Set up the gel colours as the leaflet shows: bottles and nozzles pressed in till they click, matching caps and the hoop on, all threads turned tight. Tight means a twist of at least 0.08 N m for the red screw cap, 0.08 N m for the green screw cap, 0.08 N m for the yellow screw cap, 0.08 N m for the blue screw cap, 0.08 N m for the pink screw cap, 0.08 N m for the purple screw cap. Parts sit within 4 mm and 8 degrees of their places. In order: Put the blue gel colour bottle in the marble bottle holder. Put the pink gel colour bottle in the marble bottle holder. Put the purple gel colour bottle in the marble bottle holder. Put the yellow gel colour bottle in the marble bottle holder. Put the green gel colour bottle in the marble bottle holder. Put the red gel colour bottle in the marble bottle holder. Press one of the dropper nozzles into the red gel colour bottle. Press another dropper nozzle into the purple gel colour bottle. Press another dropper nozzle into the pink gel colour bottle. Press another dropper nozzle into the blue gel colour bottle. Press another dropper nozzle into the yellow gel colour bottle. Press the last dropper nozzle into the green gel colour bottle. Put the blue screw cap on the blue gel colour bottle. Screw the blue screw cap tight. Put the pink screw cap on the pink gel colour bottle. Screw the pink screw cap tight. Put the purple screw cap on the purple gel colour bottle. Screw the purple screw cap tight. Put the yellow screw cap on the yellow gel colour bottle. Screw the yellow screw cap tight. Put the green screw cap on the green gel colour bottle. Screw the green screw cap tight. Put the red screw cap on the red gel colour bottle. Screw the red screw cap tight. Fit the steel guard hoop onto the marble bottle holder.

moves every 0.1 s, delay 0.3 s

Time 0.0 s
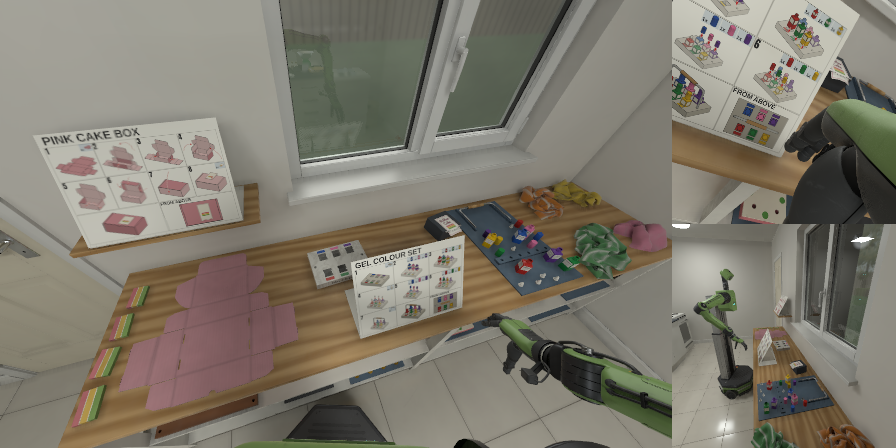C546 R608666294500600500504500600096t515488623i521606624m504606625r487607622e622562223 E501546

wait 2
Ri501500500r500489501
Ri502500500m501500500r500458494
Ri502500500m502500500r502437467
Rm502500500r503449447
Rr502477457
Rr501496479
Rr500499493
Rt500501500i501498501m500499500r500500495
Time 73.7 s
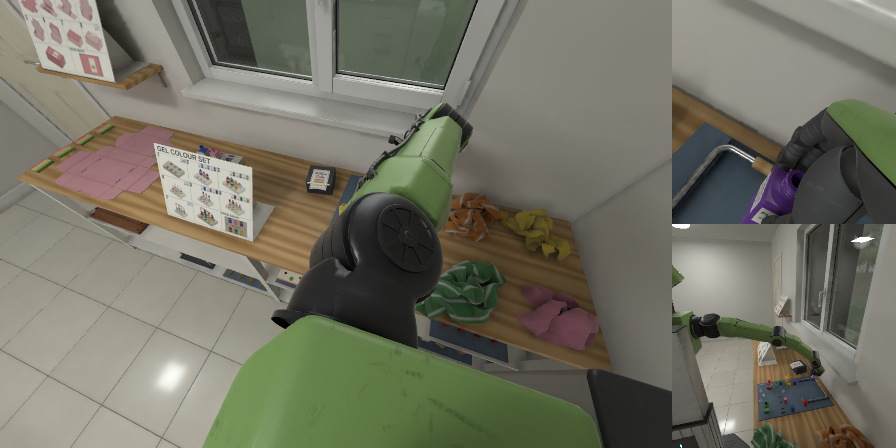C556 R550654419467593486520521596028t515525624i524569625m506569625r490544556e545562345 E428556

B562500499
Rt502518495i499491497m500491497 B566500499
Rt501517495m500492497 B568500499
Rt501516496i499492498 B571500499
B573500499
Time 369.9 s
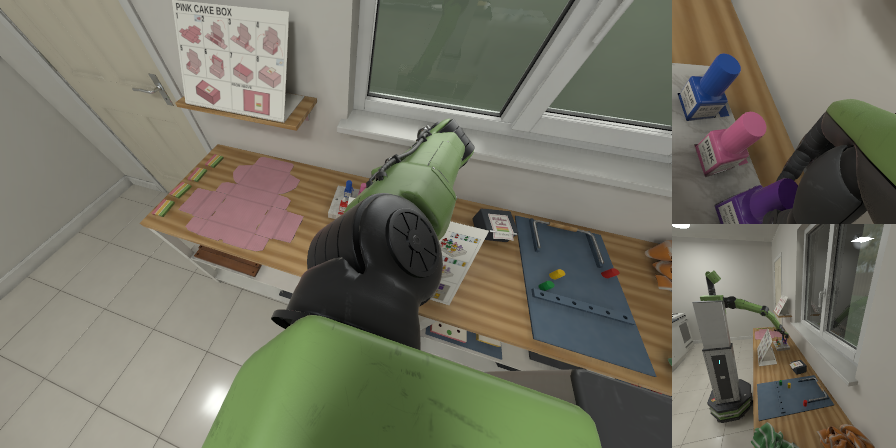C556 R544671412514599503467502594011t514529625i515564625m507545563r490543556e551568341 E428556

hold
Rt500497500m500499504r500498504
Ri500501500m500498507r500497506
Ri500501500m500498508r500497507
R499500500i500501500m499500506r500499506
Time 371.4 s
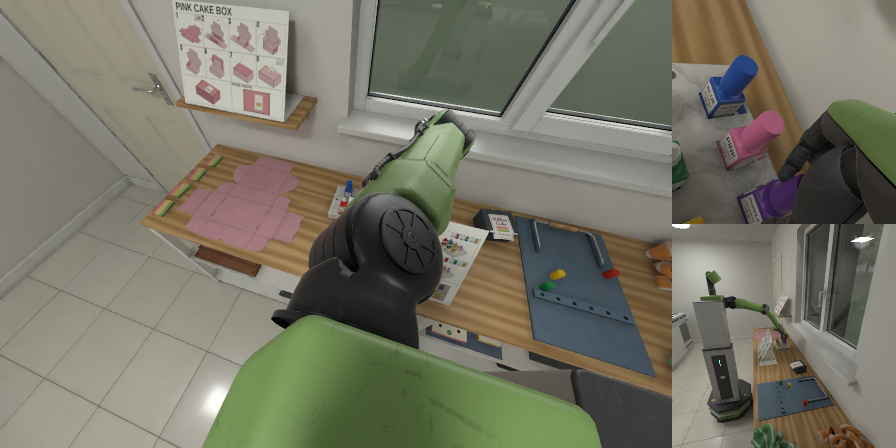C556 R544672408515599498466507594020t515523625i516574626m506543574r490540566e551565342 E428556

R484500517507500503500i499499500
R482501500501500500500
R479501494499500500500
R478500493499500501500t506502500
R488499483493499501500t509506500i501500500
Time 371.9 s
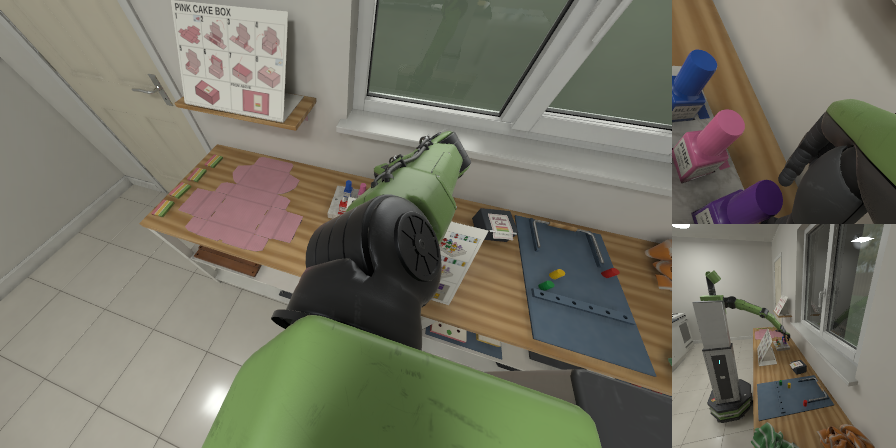C556 R545672416512599508467497594019t512522625i515570626m506543574r490540566e551572340 E428556

R502499474487499499500t508510499
R514500483492500497500t502505499
R518500499501501496500t499501500
R521499505t498499500i499500500
R525500503501501499500
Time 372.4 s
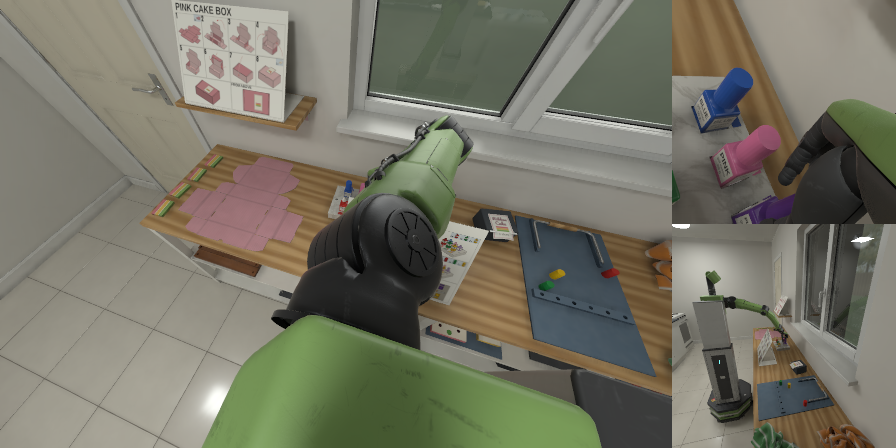C556 R541672407513599497466508594017t517524624i516570625m506543574r490540566e550564343 E428556

R519500500i499494499
Ri500493499
Ri500498499
hold
R498500502501500500500i500501500
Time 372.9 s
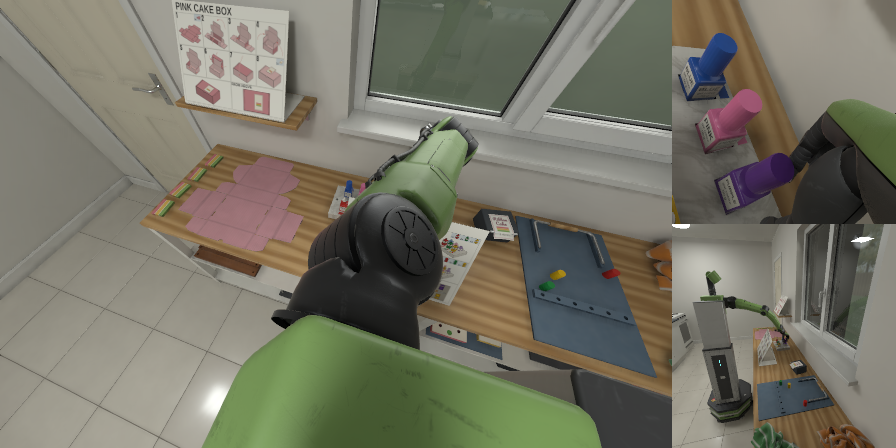C556 R549672409515599498467507594018t515524624i515571625m506543574r490540566e551567340 E428556

R493500516507500502500
R487499527511499504500
R483500517
R482500500501500501500
R479500494
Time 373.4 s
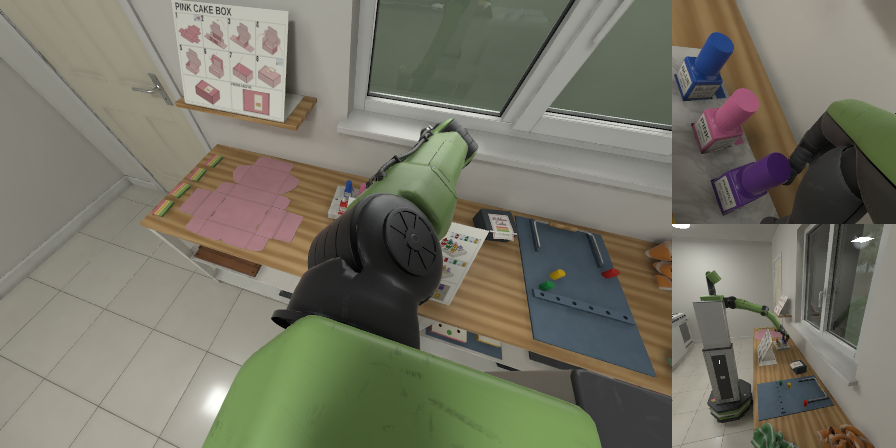C556 R548672413514599504467500594018t515524624i515570625m506543574r490540566e551572339 E428556

R478500493499500501500t506503500
R487499483493500501500t508508500
R502500474487500499500t508511499
R514501482492500497500t502505500
R518500499500501496500t499500500
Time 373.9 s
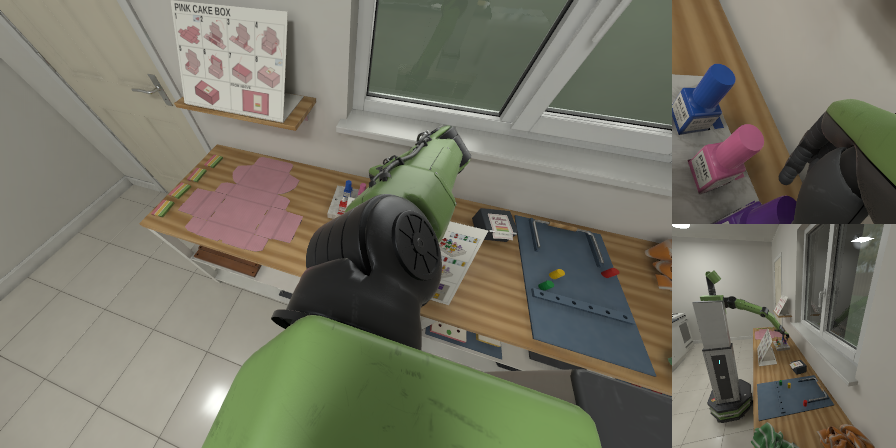C556 R539672414512599507466498594025t513517625i515570625m506543574r490540566e549568342 E428556

R521499505
R523499506502501499500i499497500
R512500516506500502500t499499500i500494500
R496499526511499504500i500494500
R484500516i500498500
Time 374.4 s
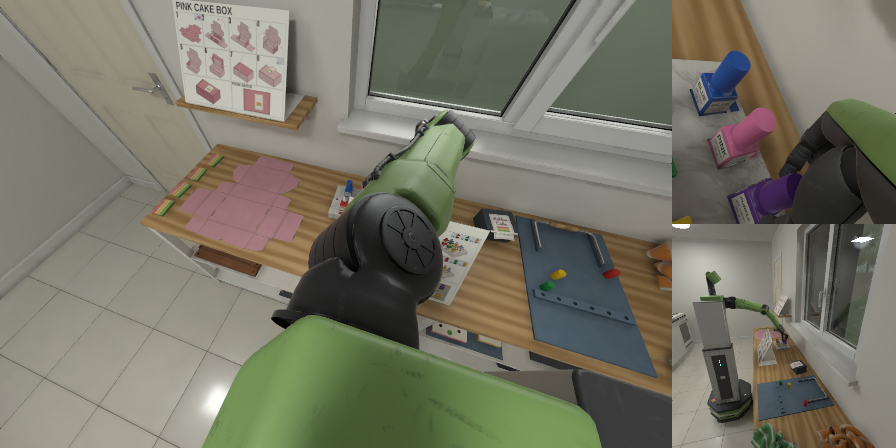C556 R547671409516599499467506594020t516524624i515575626m506543574r490540566e551566341 E428556

R480500500501500501500i500500499
R478500494i500501500
R478499493t506503500
R489499483494500500500t508508500
R502499474488499499500t507511499
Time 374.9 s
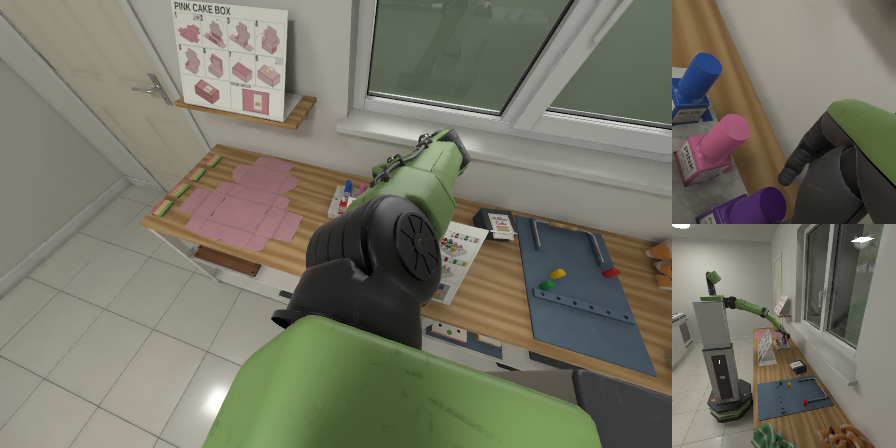C556 R543671415513599507466498594023t509519624i515569625m506543574r490540566e550570340 E428556

R513500483492500498500t502505500
R518500499500501497500t499500500
R521500505
R523500505502501499500i499497499
R511500516506500502500t499499500i499494499
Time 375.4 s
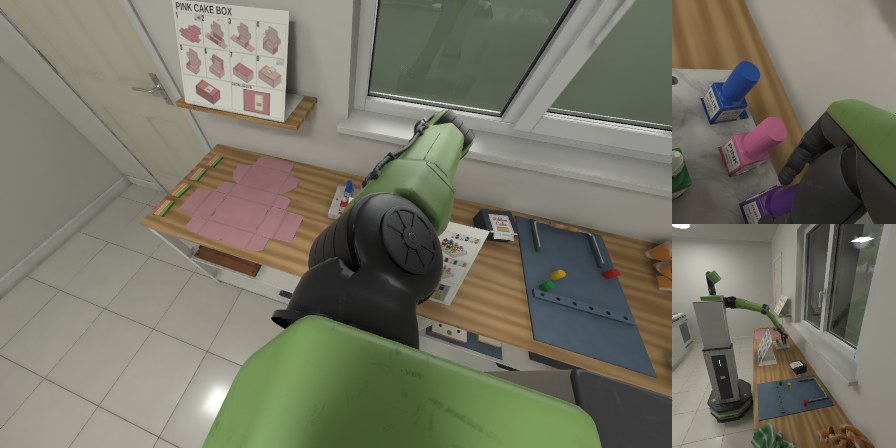C556 R542672407514599497466507594017t517525624i516571626m506543574r490540566e550565342 E428556

R496499526511499504500i500494499
R484499517i500498500
R481500500501500501500i501500500
R479500493i500501500
R478499493t506504500
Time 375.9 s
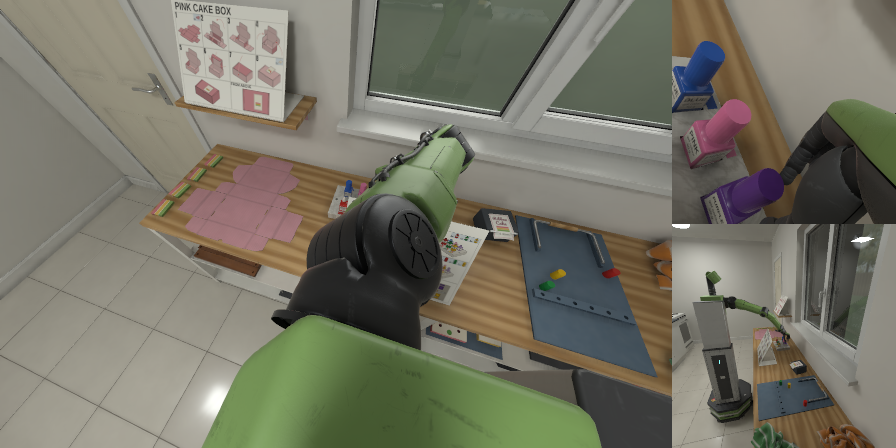C556 R546671416512599508466497594018t515523624i515570625m506543574r490540566e550572339 E428556

R488499483494500500500t508508500
R502499474488500499500t507511499
R513500483492500498500t502505499
R518500499500501497500t499500500
R521500505
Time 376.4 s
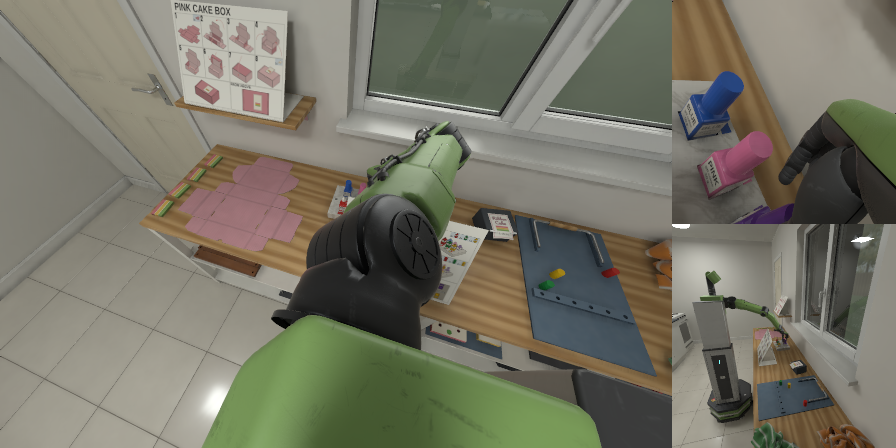C556 R540671410513599502466503594019t516522625i515571625m506543574r490540566e549565343 E428556

R523500505502501498500i499497500
R512500516506500501500t499499500
R496500527510499504500i500494499
R484500517i500498500
R481500500501500501500i501500500
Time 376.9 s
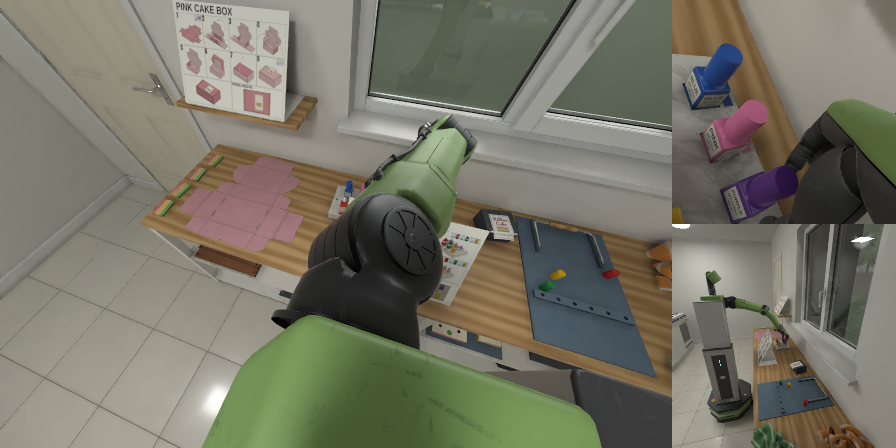C556 R549672410516599500467505594019t516524624i515572626m506543574r490540566e552569340 E428556

R478500494i500501500
R477500494t506502500
R486499490497500500500t512503501
R497498487495499498500t516508500
R506499492497493494500t513510499
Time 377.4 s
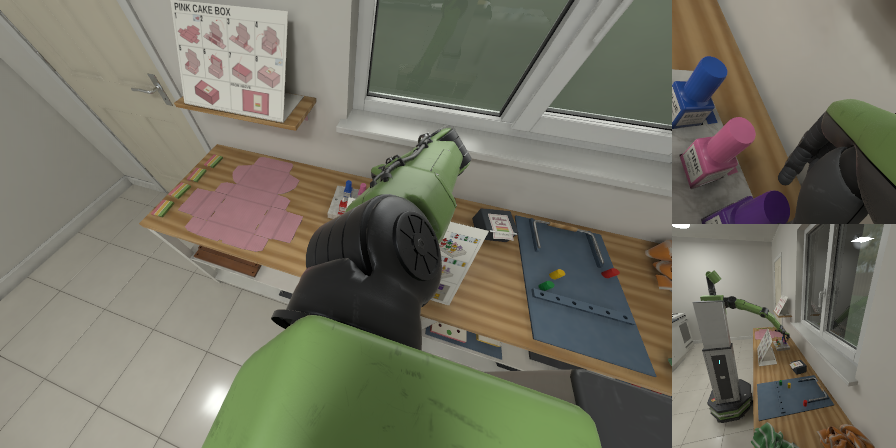C556 R542672415512599508466497594023t504519624i515570625m506543574r490540566e550571340 E428556

R510501498500488491500t502503500
R509501500501491494500t497500500
R505500500t495498500
Rt496499500
hold
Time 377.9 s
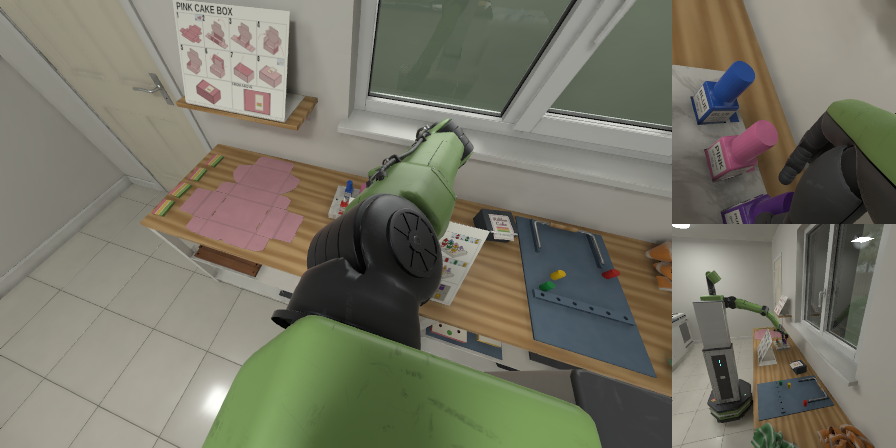C556 R543672411520598506456503590017t519525624i515571625m506543574r490540566e551568341 E428556

hold
hold
hold
R500500499
hold
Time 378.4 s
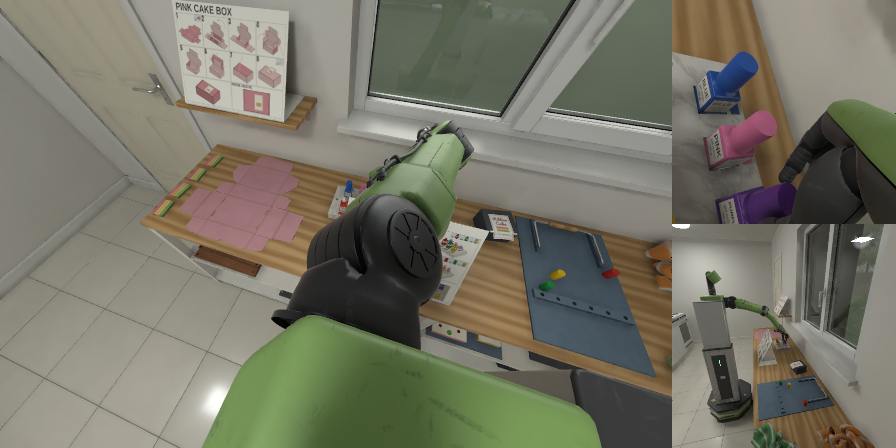C556 R544672412520598506455503589018t515523624i515571625m506543574r490540566e551568341 E428556

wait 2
Rt500505500i500496500
hold
Rt500505500i500495500
Rt500499500i500495500
Ri500495500
Rt501502500i500499500
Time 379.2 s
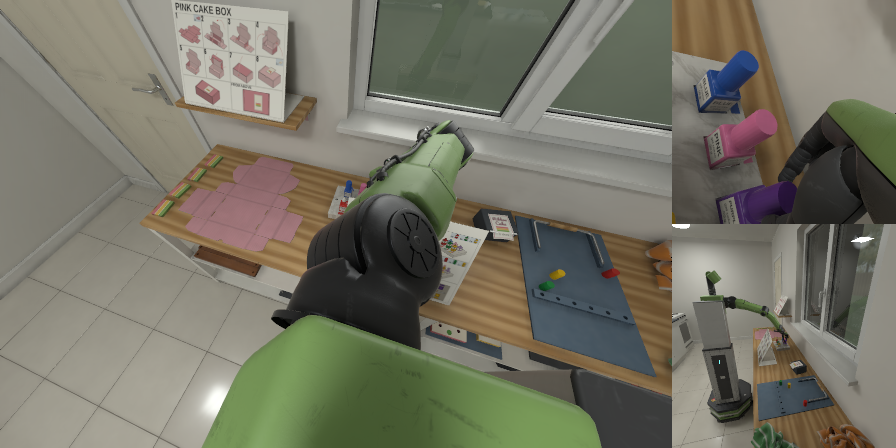C556 R544672411520598506455503589014t515527624i515568625m506543574r490540566e551568341 E428556

Rt501510498i501493498m500500499r500500499
Rt502517496i502487496m500500497r500500497
Rt502520494i503483494
R500499500t501518494m500500497r500500497
R501499500499507504500t501519495i502482494m500500497r500500497
R502499501498519513500m500500497
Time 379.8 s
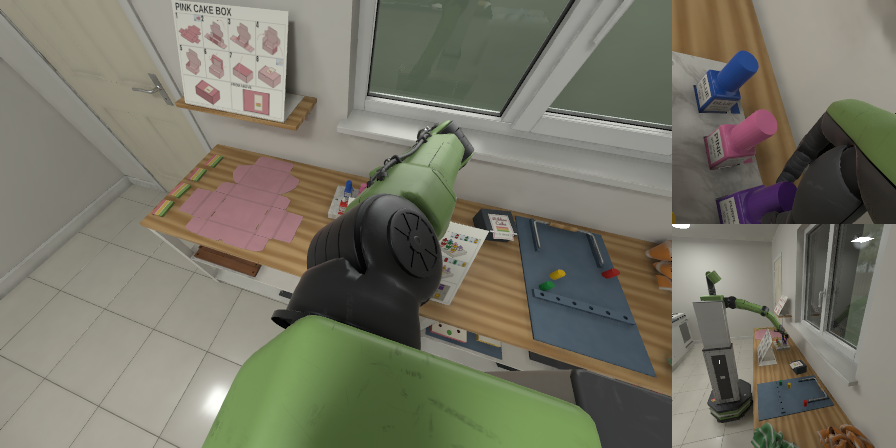C556 R544672411520598506455503589010t515528624i516564625m506543572r490540564e551568341 E428556

R503499501497529519500m500500497r500500497
R504499500498534521500t504519494i503483494m500500497r500501497
R504500500499532518500
R503500499500525513500t508519494i503484494m500500497r500501498
R503500499501523512500
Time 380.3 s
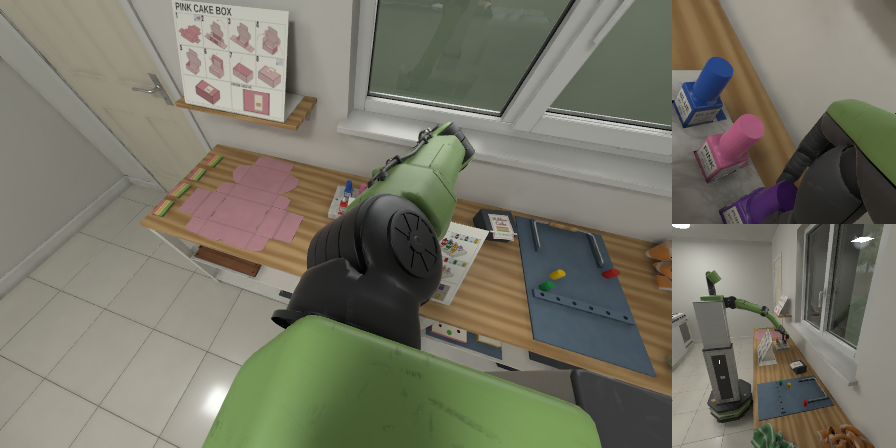C556 R544672411502600500483500599009t511529624i515563625m506544568r490540560e552569340 E428556

R503500499501528515500t510519494m500500497r500501498
R502501498504533516500
R501501497508533513500t512519495m500501498r500501499
R499500497509526508500
R497499498t513518495
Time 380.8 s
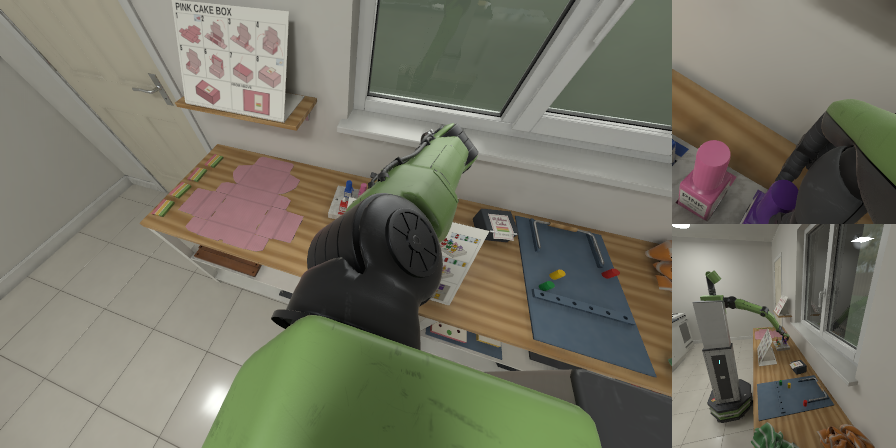C556 R544672412476597507532501595009t509529624i517563625m506544564r490542557e553569339 E428556

R496500500502504501500
Rt514518495
hold
Rt507509498i500492498
Rt499500500i500499500
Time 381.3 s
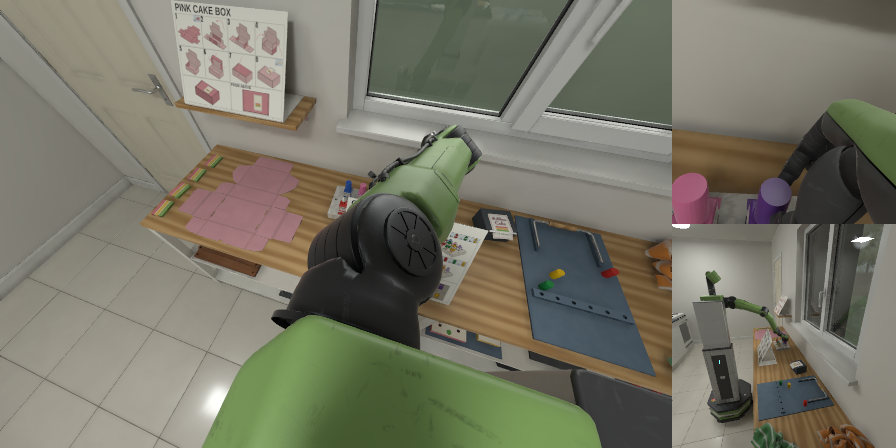C556 R545672411472593524559497581008t509531623i516562625m506545562r490543556e553569338 E428556

Rt499498500i500502500
R496500501t501497500i501502500
Rt503496500i501503500
Rt504495500i500505500m500499503r500499502
Rt505495501i499506500m500499507r500499505
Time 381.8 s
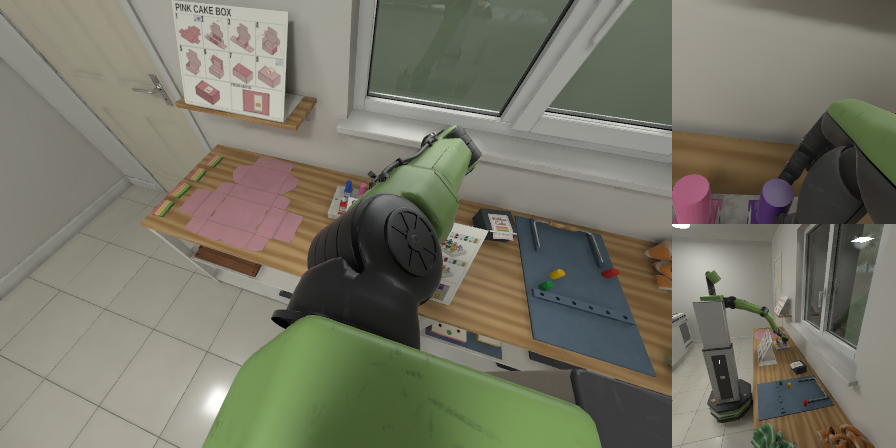C556 R545672411472593524559497581011t506529623i516565625m506545562r490543556e553569339 E428556

Ri499504500m500499509r500497506
R501500500t503499500r500498506
Rt502500500m500500505r500499505
hold
R499499499
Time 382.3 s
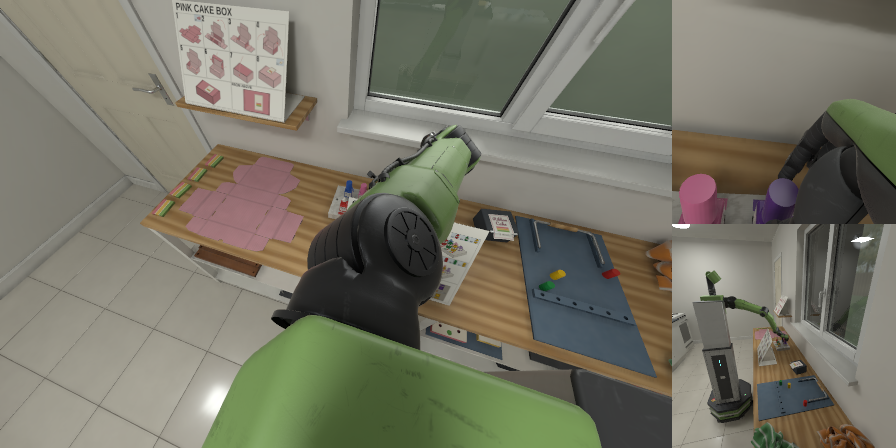C556 R544672411471593524558497581020t513522624i516571625m506543570r490540561e554569338 E428556

R499496500500499498500i499500500r500500501
R499490500500497495500t501500500
R499488500502498492500
R498488498506500490500
R510493496506502489500
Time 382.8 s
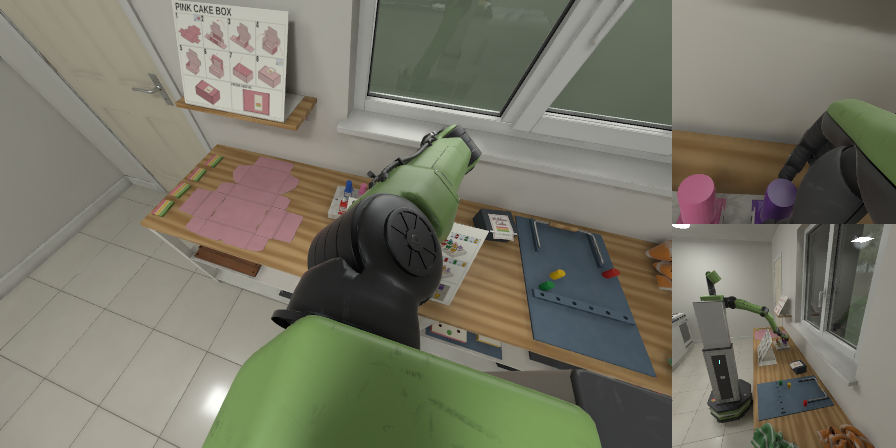C556 R544671411473593524558496582020t514522624i515571625m506543574r490540566e553567340 E428556

R531500493503501489500
R550508490497501490500
R558511489493499492500
R560512487490498494500
R561510484490497494500
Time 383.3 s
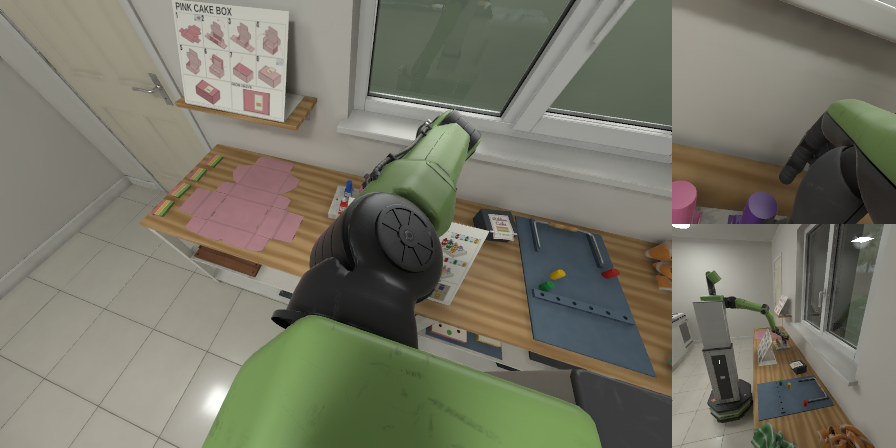C556 R553668409490595529556481581020t515522624i515571625m506543574r490540566e555565339 E428556

R560507481490496495500
R560503478490496496500
R559500475490495496500
R558497473490495496500
R555494472491495497500
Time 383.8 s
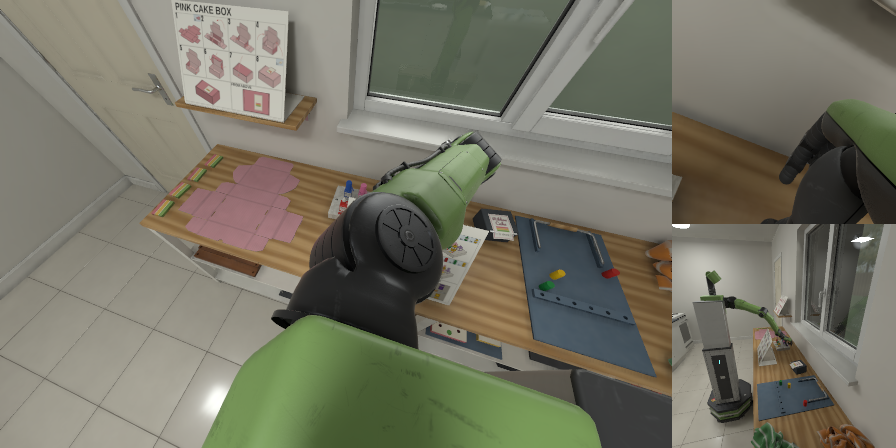C556 R584674401499599512550490586020t515522624i515571625m506543574r490540566e563571330 E428556

R553491470492495497500
R546490471493496497500t500497500i500503500
R536490475494497498500
R523493483496498499500
R511496492
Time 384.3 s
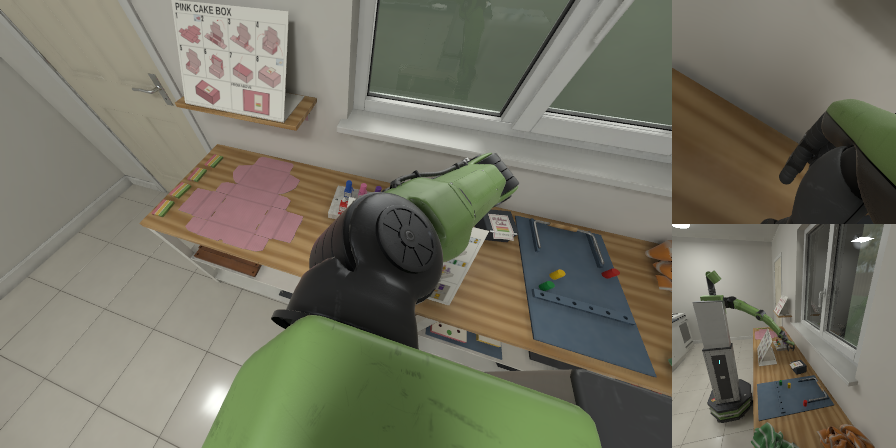C556 R613671385504600495542503591020t515522624i515571625m506543574r490540566e569575321 E428556

hold
hold
hold
hold
R499500500
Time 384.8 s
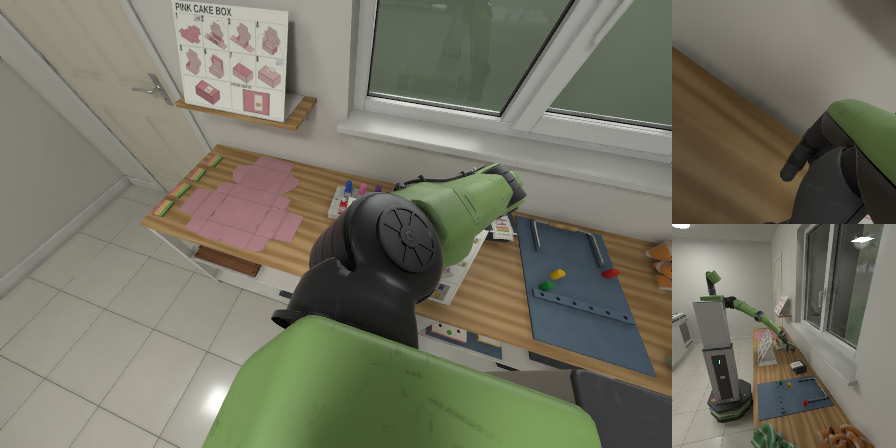C556 R621669379506599491539506592024t515520624i515574625m506543574r490540566e570576319 E428556

hold
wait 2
B497500500
B489500500
B476500501
B463500501
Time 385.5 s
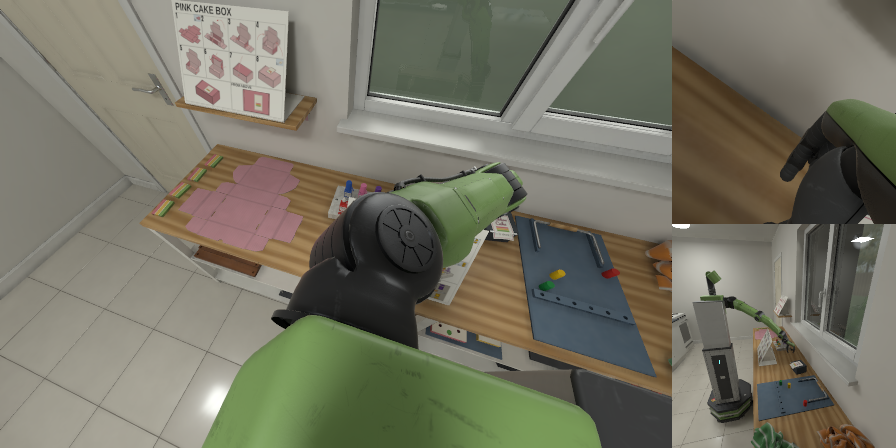C556 R621669379506599491540506592024t515520624i515574625m506543574r490540566e570576319 E428556

B452500501
B443500501
B437500502
B433500502
B432500502
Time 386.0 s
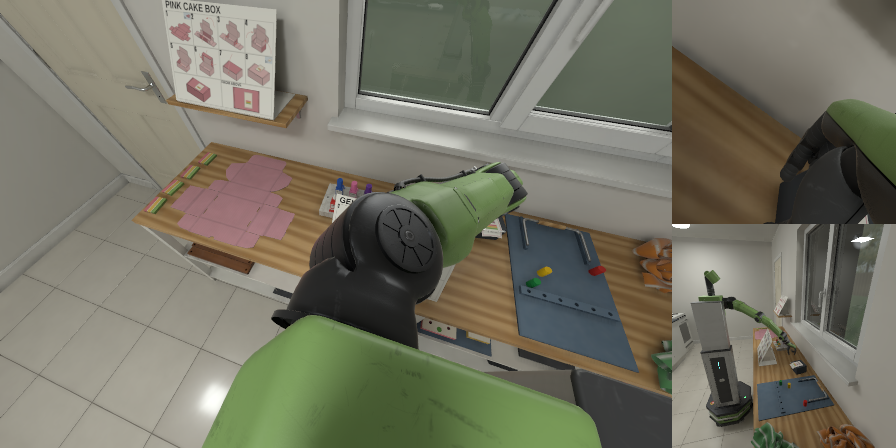C556 R621669379506599491540506592024t515520624i515574625m506543574r490540566e573575318 E428556

B433500502
B439500502
B446500501
B455500501
B466500501
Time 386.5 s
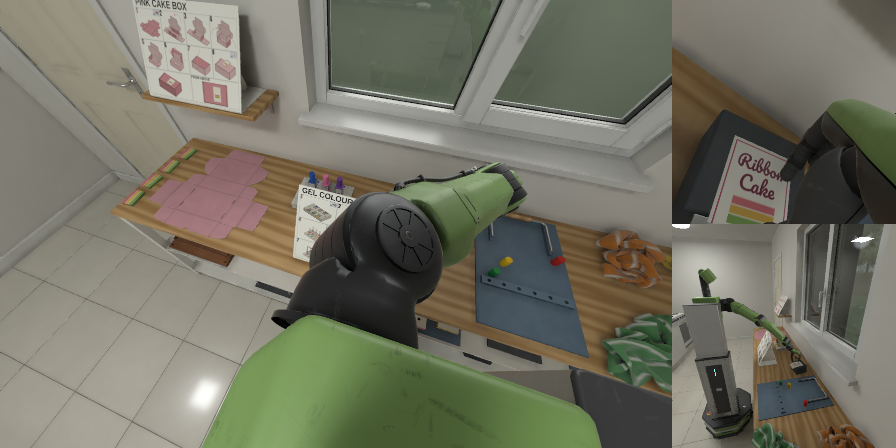C556 R620669379505599491540506592024t515520624i515574625m506543574r490540566e572576318 E428556

B479500501
hold
hold
hold
hold
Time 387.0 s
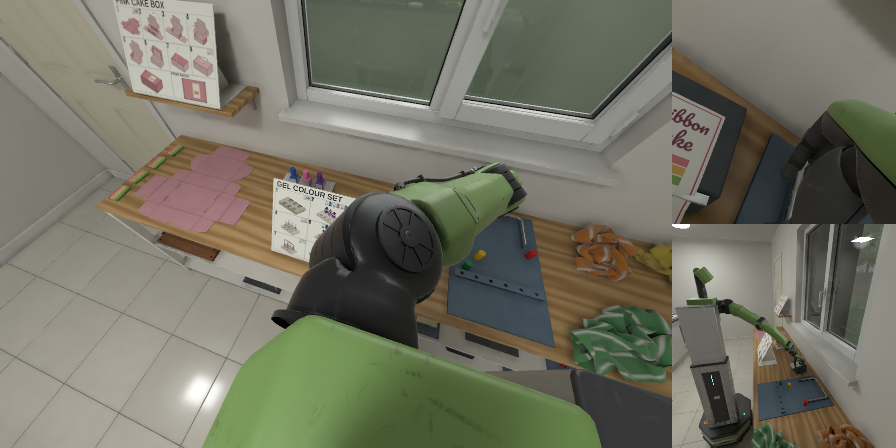C556 R620669379505599491539506592024t515520624i515574625m506543574r490540566e569576319 E428556

hold
hold
hold
hold
hold
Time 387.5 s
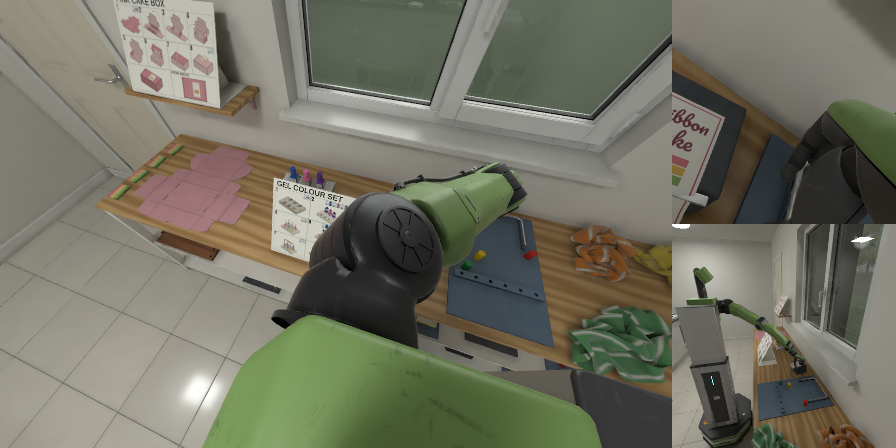C556 R620669379506599491540506592024t515520624i515574625m506543574r490540566e570576319 E428556

hold
R501500498
R507502490498499499500
R513504479496498498500
R519507467495497498500
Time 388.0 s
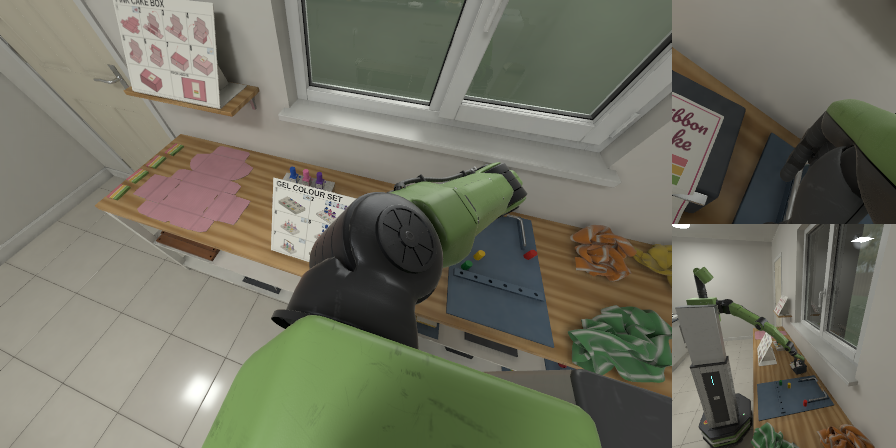C556 R621669379506599491540506592024t515520624i515574625m506543574r490540566e570575319 E428556

R522509459494497498500
R521512453493496498500
R519512452492496498500
R516510456493496498500
R514508462494497499500
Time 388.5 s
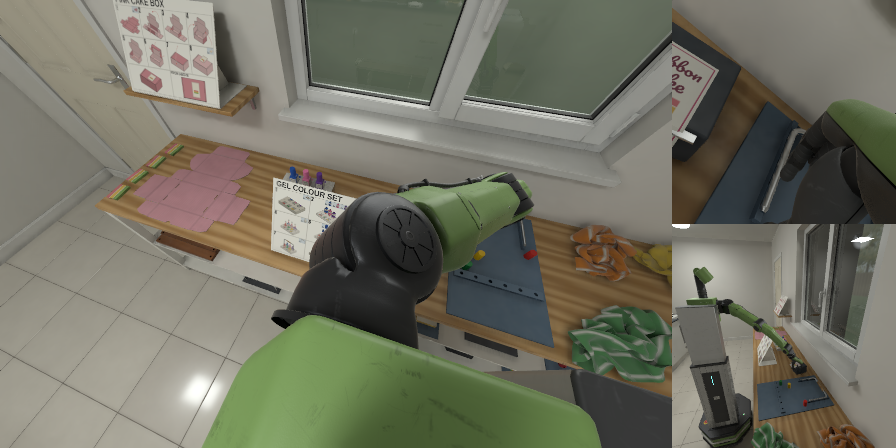C556 R629673364509598483536513592024t515520624i515574625m506543574r490540566e573578312 E428556

R510506471496498499500
R507504480497498499500
R504501489
hold
hold
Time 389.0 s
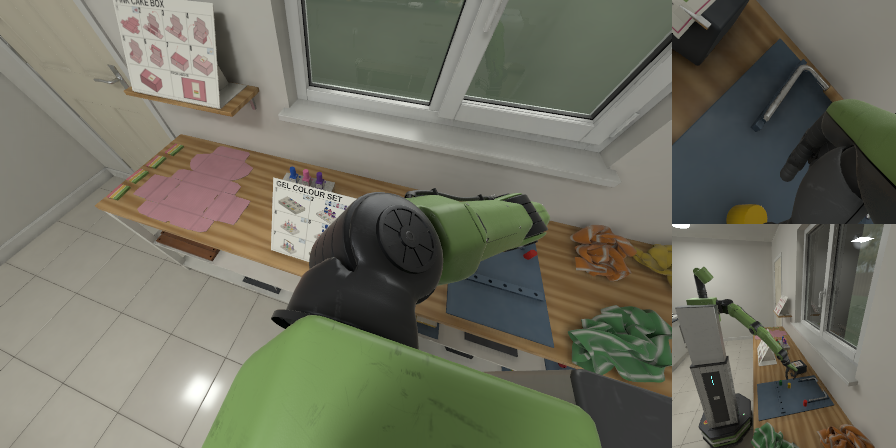C556 R636677345513596474531521593024t515519624i515574625m506543574r490540566e576581304 E428556

hold
R499503500500501498500
R498508500501502495500
R498512500502502492500
R498514500503503490500
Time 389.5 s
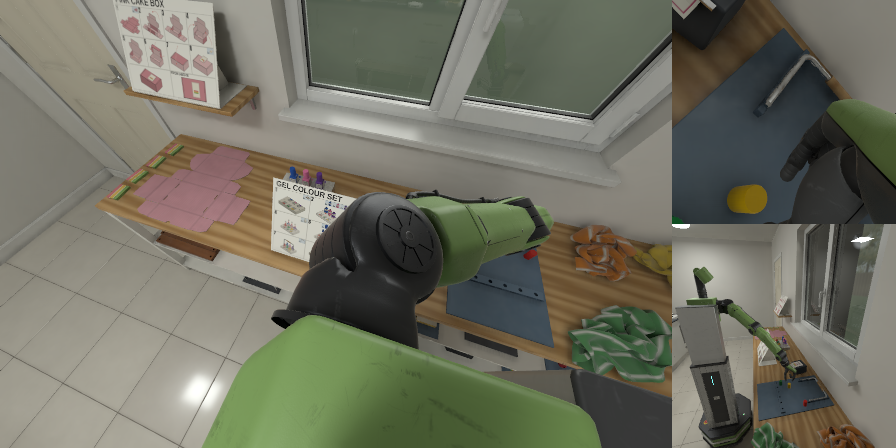C556 R636678343514595473531522593024t515519624i515574625m506543574r490540566e576581303 E428556

R497513500503503488500
R497511500503502487500
R498512500502501490500
R499514499502501495500
R500513499501500498500
